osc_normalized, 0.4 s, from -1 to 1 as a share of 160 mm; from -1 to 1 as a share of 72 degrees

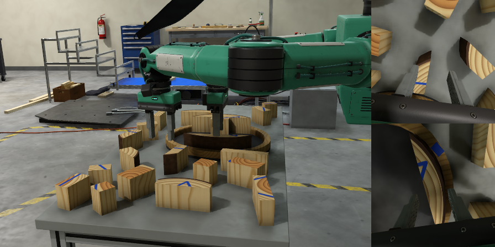R 492 149 80, 0 -1 -100, -4 100 -1, 50. L 615 318 108, -1 0 -100, 99 -15 -1, 49. Camera 243 1321 441, 28 -92 -27, -96 -28 -3

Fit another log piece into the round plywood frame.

[-0.125, -0.560, 0.135, 0.005, 0.003, -0.164, 0.09, -0.137, -0.141, 0.002, 0.000, 0.000, 0.000, 0.10]
